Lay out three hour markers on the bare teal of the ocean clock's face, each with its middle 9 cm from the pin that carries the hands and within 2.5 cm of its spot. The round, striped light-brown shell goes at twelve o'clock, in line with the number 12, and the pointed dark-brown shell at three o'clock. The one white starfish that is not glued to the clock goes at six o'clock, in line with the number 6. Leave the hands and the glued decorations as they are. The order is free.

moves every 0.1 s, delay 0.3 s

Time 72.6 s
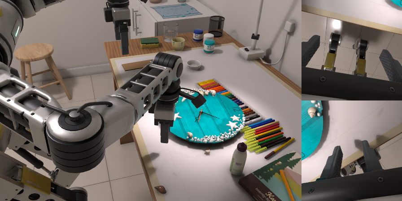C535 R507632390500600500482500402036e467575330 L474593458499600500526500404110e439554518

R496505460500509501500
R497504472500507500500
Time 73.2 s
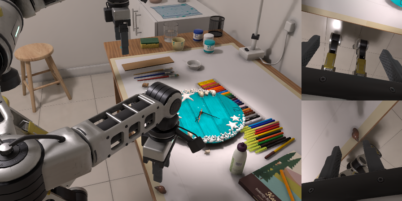C535 R504634361500600501460501408040e451574312 L474593458499600500526500404110e439554518

R500502500499501500500
R501512500499504500500
R501523500500506500500
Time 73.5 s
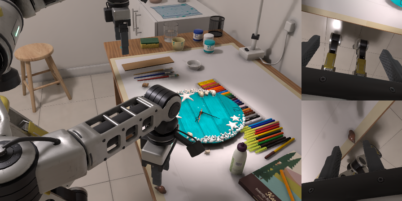C535 R504634360500600500460500408040e450574312 L474593458500600500526500404110e439554518

R500527500500505500500
R500524500500503500500
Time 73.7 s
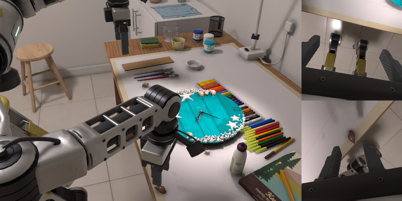C535 R504635360500600500459500409040e450574312 L474592458500600500526500404110e439554518

R500519500
R500513500
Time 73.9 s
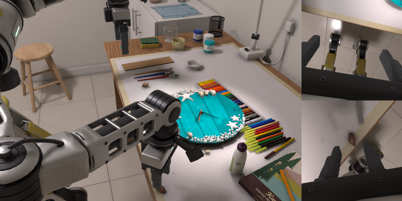C535 R504639360500600500455500411040e451575312 L474592458500600500526500404110e439554518

R500506500
R500502500
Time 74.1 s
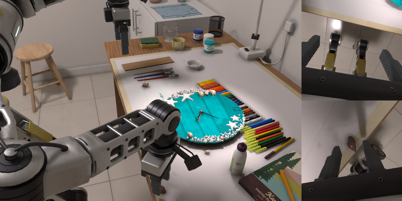C535 R504645360500600500453500412040e451577313 L474592458500600500526500404110e439554518

hold
hold
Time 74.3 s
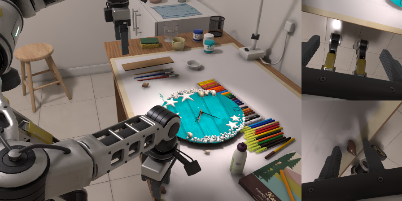C535 R504648360500600500453500412040e452577313 L474592458500600500526500404110e439554518

R500500500500500500470
hold
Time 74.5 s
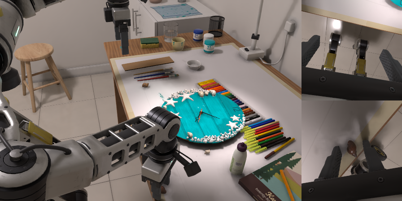C535 R504648360500600500453500412040e452578313 L474592458500600500526500404110e439554518

hold
hold
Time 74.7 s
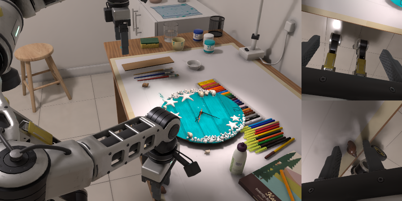C535 R504648360500600500453500412040e452578313 L474592458500600500526500404110e439554518

R500498500
R500492500500500500495
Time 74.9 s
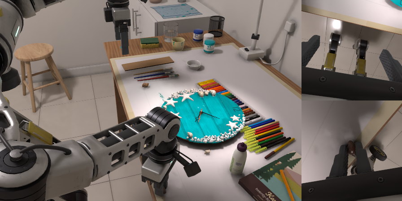C535 R504648360500600500453500412015e452578313 L474593458500600500526500404110e439554518

R501485501500500500504
R505479507e505493503
R509477512e510492507
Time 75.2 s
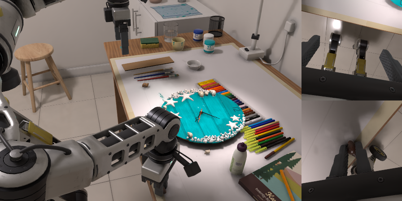C535 R504648360500600500453500412015e451578313 L474593458500600500526500404110e439554518

R510482513
R508488511
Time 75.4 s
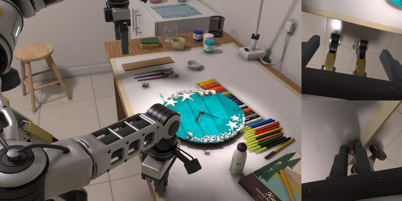C535 R504645360500600500453500412015e451577313 L474592458500600500526500404110e439554518

R505494506
hold
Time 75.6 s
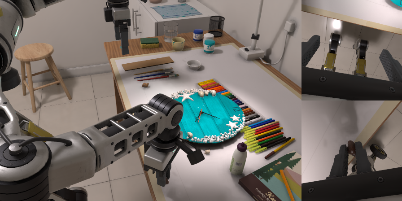C535 R506640362500600500453500412015e453575314 L474592458500600500526500404110e439554518

hold
R506497509500499500505 L495500510e492495510
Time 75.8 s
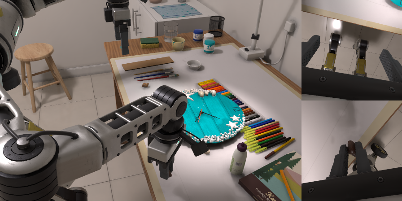C535 R508637365500600500453500412015e456575316 L474593458500600500526500404110e439554518

R514494519 L489500522e483492521
R522491529500499500500 L484500533e476495529
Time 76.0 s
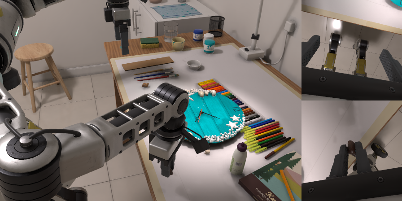C535 R508637365500600500453500412015e456575316 L474593458500600500526500404110e439554518

R527491535500498500500 L480500538
R529493539 L479500540
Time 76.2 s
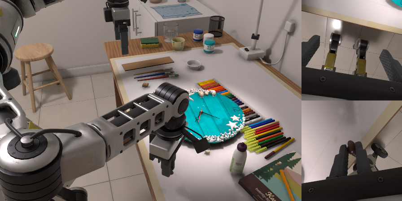C535 R509637367500600500453500412015e457575318 L474593459500600500526500404110e438554520

R530494540500498499500 L479500541
R530497540500498499500 L479500542
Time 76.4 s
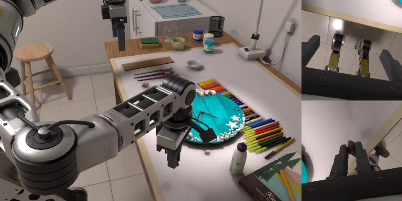C535 R514635372500600500454500411015e462575323 L470593466500600500527500404110e433552526

R530499541501498499500 L479500542
R530502541501498499500 L479500541
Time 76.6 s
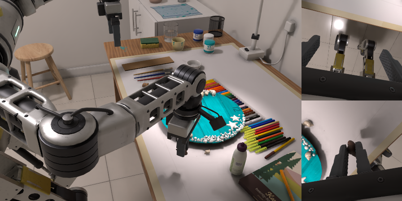C535 R520633381499600500455499411015e469575331 L466592475500600500526500404110e427553533

R530504539500498499500 L479500540
R527506535 L480500537e462503516
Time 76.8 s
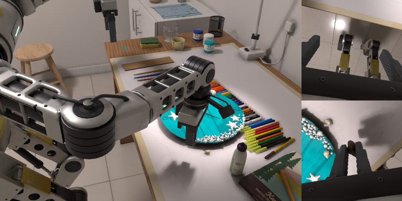C535 R527632389499600500456499410015e474575341 L461592484500600500526500404110e419555540

R524507530500499499500 L482500535
R518512521500499499500 L482500535
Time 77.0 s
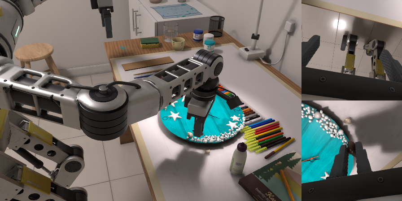C535 R533632398500600500458500409015e478575352 L457592493500600500526500404110e411557545

R509519511 L481500538
R503521503 L482500536
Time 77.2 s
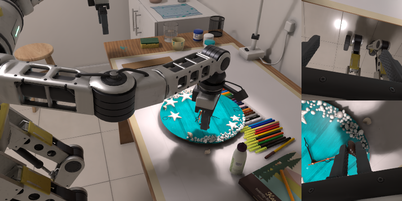C535 R539634406499600500459500409015e480576365 L453593501500600500526500404110e402558549

R501516499 L485499529
R501509499500500500511 L491500518
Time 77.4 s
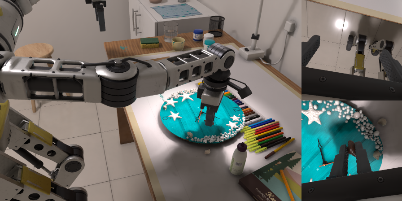C535 R543636411500600500459500409015e481576376 L449593509500600500526500404110e395559551

L496500507
hold
